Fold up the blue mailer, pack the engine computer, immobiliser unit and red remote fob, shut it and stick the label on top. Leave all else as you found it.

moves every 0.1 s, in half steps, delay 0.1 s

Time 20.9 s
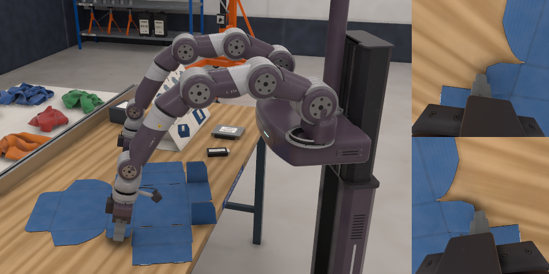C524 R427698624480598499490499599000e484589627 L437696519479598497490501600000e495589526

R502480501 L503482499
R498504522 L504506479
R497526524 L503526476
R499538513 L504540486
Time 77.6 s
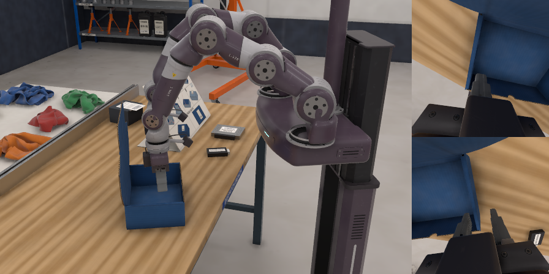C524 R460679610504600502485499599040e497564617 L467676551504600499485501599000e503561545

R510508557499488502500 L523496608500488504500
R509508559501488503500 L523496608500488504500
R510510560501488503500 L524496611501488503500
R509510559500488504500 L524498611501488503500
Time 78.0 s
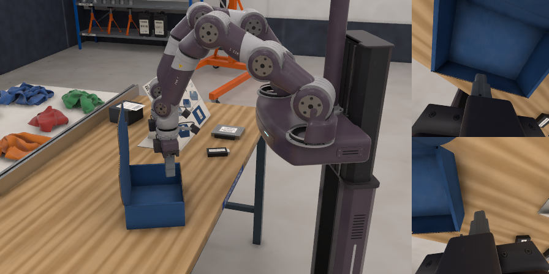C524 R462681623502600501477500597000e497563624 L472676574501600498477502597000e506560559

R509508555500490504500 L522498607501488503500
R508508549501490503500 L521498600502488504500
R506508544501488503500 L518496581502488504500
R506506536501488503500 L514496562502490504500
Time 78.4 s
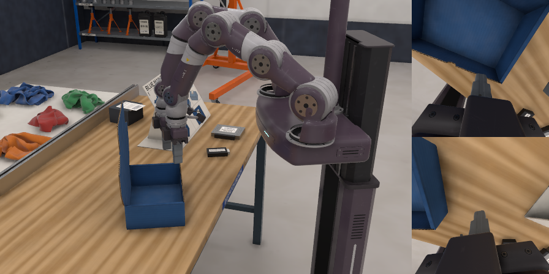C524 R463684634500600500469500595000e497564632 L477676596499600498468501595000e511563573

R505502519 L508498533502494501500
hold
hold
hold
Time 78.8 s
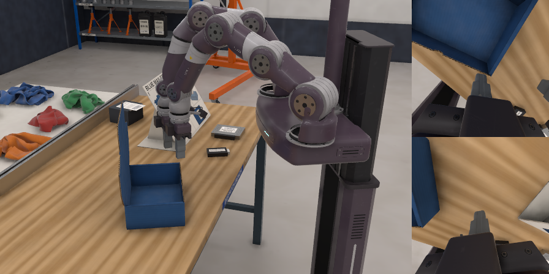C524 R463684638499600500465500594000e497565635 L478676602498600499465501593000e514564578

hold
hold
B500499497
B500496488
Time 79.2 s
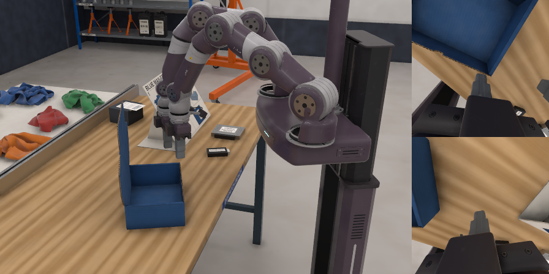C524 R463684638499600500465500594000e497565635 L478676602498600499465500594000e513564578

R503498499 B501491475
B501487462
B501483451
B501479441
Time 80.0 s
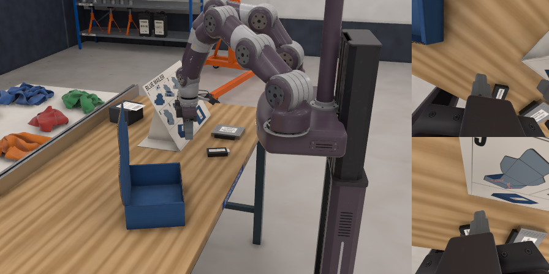C524 R482685683499600500493500600000e511564668 L485676645498600499492501600000e512564608

B501473421
B501474425
B501475430
B501478437
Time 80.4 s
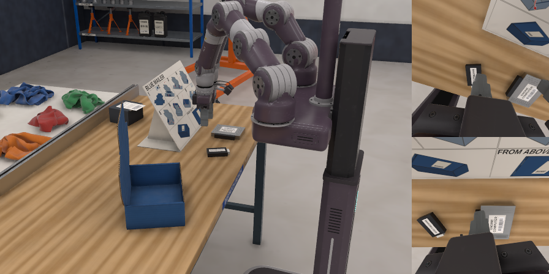C524 R505684715499600500516500599000e530564693 L500676676498600500515501599000e518564634

B501481446
B501485456
B501489468
B501493480
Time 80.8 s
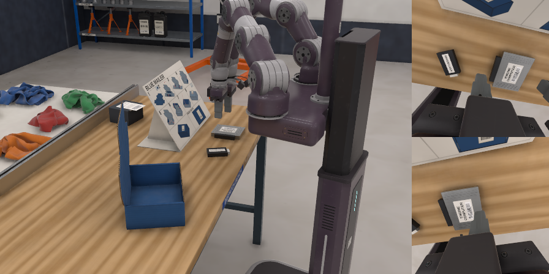C524 R524685732499600500530500595000e547564708 L513676694498600500530501595000e526564651

hold
hold
hold
hold
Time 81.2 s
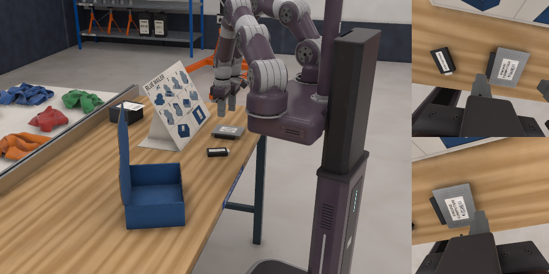C524 R527684734499600501532500595000e551564710 L515676697498600500532500595000e527564655

hold
hold
hold
hold
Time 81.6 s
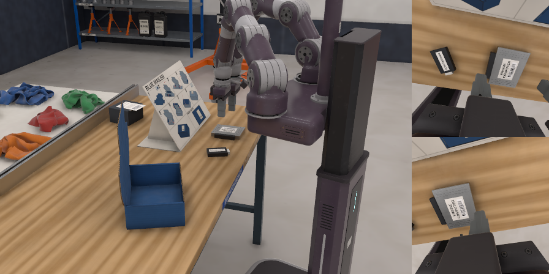C524 R527685734499600501532500595000e551565711 L516676697498600500532501595000e528564655

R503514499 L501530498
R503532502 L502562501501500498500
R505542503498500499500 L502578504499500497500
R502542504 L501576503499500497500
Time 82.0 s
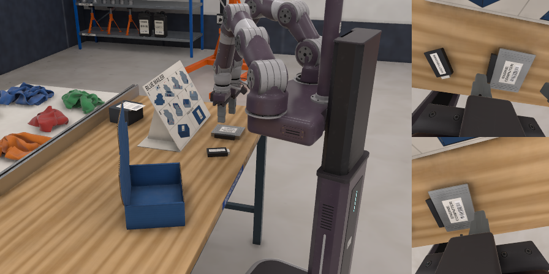C524 R528689734499600500532500595000e550567712 L516684698499600500532500595000e527569657

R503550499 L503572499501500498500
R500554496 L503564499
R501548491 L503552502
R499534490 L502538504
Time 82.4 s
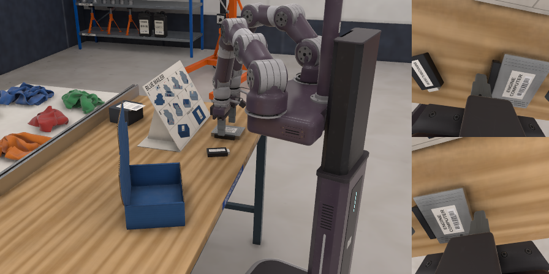C524 R528700735500600500532500595000e548577715 L516699698500600499532501595000e525582662

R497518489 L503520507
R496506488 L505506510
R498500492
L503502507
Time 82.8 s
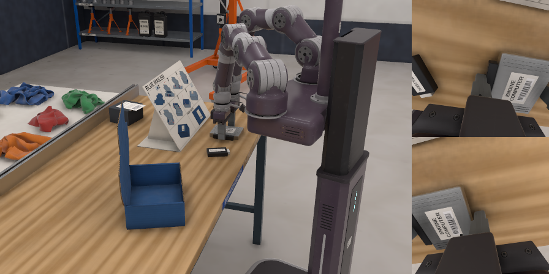C524 R527704732500600500532500595000e546581715 L516702700500600500532500595000e526587663

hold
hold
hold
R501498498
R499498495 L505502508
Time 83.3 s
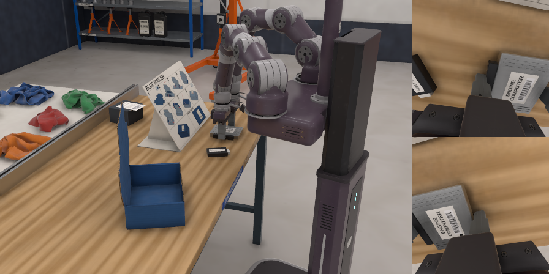C524 R527704732500600500532500595000e546581715 L516703700500600500532500595000e526587663

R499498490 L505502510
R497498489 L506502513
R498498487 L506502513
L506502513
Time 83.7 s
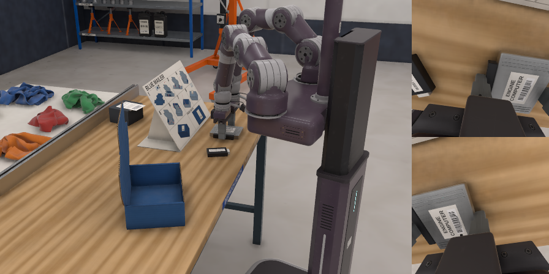C524 R527704732500600501532500595000e546581714 L516703701499600499531501595000e526588663

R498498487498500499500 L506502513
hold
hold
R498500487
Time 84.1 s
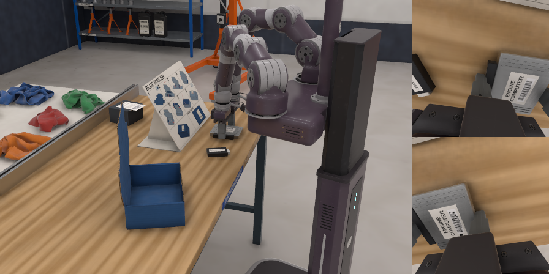C524 R527704732500600502532499595000e545581714 L517703701499600498531502595000e526588663

hold
R498496487 L506498513
R498476487 L506480513
R498452487 L506454513
R499424486497504501500 L503420514505506499500
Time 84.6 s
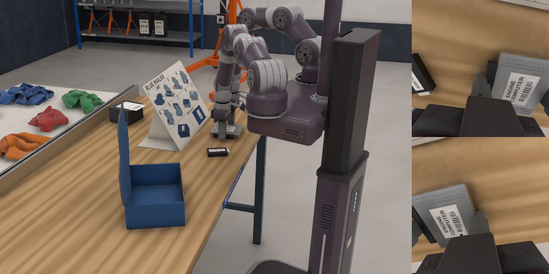C524 R527701732500600501532499595000e546579713 L517701701499600498531503595000e526588663

R499410478497510501500 L498400508505510499500
R484410457497514501500 L478400489505514499500
R467424435496516502500 L459414468505516499500
R449446415495516501500 L440438449507518497500
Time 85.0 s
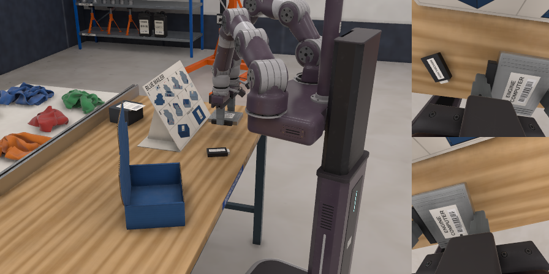C524 R525684728501600502538498593000e549565707 L513683697499600498538502593000e526573659

R438466406495516501500 L431460437505518496500
R432476400496516502500 L427470432504516498500
R434476401498516503500 L429472431503516499500
R438476406497514505500 L436474436503514499500
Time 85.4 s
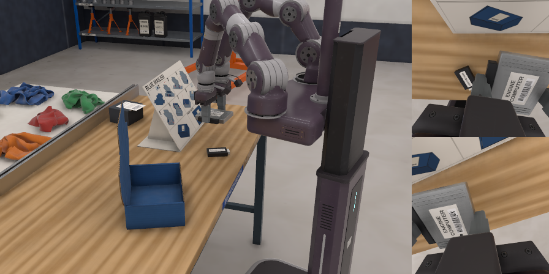C524 R513677711502600502548497588000e545559695 L497676682499600499548501587000e516562649

R442478414497512505500 L444476442502512497500
R449482429497508505500 L455478454502508497500
R456486445496504507500 L470484465
R469490467 L489490484
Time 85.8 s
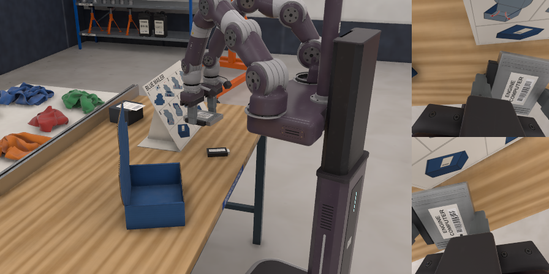C524 R504674696503600502555497584000e540557684 L485673669499600499555501584000e508557641

L503492499
R490494489
L508494510
hold
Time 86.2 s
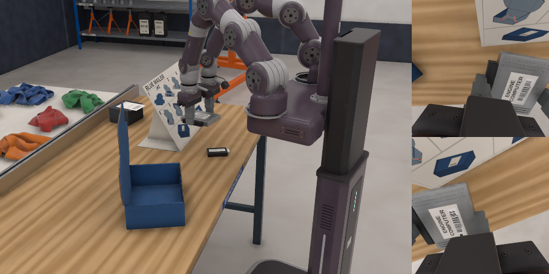C524 R502673694502600501555498584000e539558682 L484672667499600499555502584000e507556638

hold
B500502506
B499506518
B498511531
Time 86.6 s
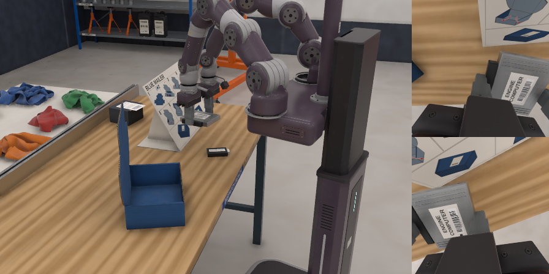C524 R501673693502600501554498584000e539558682 L483672666499600498554502584000e506556638

B497515542
B496519553
B496522563
B495524570
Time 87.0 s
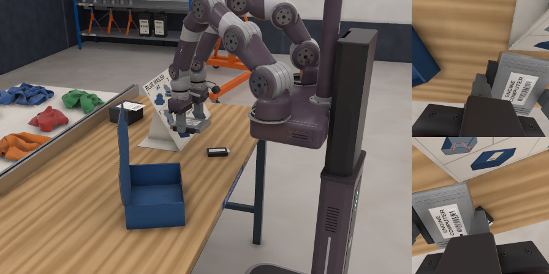C524 R490673674502600501542498591000e530557670 L475672645499600498542502591000e502556623

B494526575
B494527578
B494527578
B494527577
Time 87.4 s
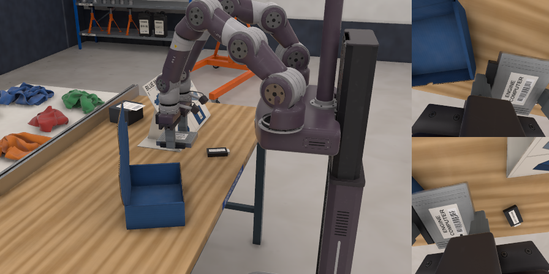C524 R476673641502600502521498598000e517557647 L468672609500600498520502598000e500556595

B495525573
B495523568
B496521560
B497518550
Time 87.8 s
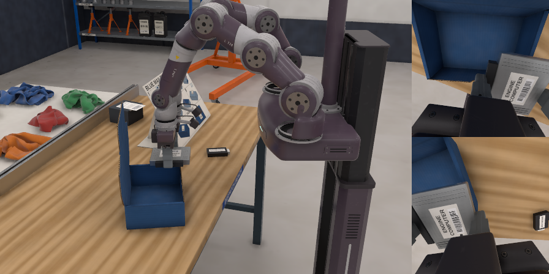C524 R471673607501600502500498600000e509557621 L470672575500600499500501600000e504556567

B497513538
B498509526
B499504513
hold
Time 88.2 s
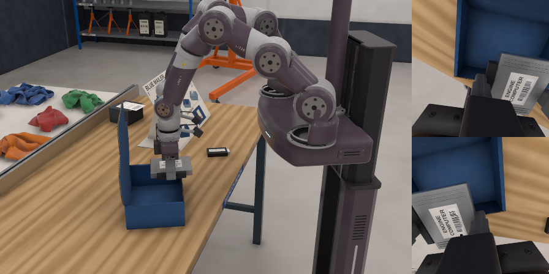C524 R471673591501600502490498599000e507557606 L473672558500600499490501599000e508556552

hold
hold
hold
hold
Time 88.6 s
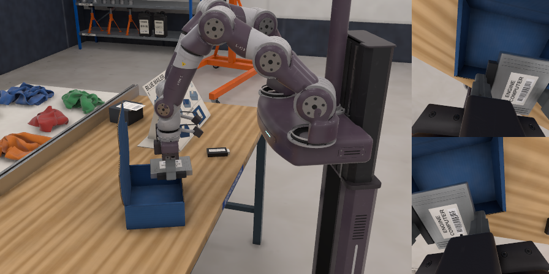C524 R470673591501600502490498599000e507557606 L473672559500600498489502599000e509556551

R460492481 L464494506
R423494477 L427496500
R417514475495500501500 L420516501
R436532478 L440532503
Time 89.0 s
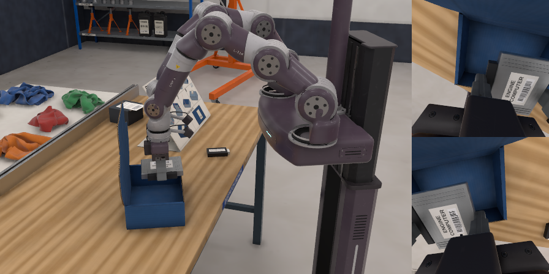C524 R461673590501600502490498599000e503561606 L463672557501600498489502599000e506559550

R465524481 L470524507
L491504511
hold
hold
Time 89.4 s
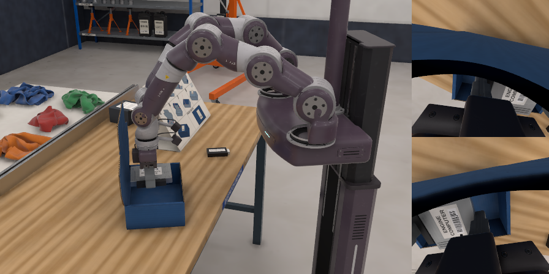C524 R455678589501600502489498599000e498568605 L457677557501600498489502599000e501567549

hold
hold
hold
hold
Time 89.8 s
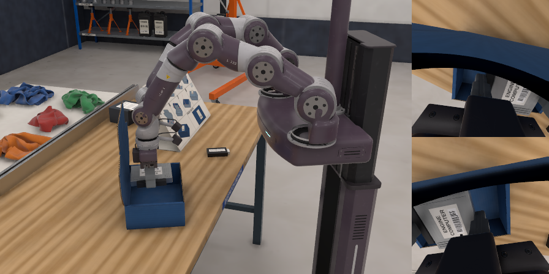C524 R455678589501600502489498599000e498568605 L457677557501600498489502599000e501567549

hold
R498538487 L502536513
R498580487 L502578513
R497592486 L500594512
